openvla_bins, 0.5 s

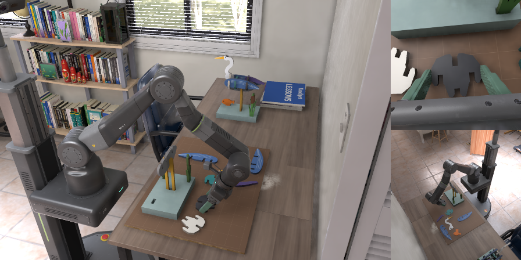R 42 273 1335, -48 65 59, 31 -50 81, 83. Base. Camera 952, -3 -85 -52

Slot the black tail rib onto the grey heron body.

127 99 113 141 123 93 169 128 128 128
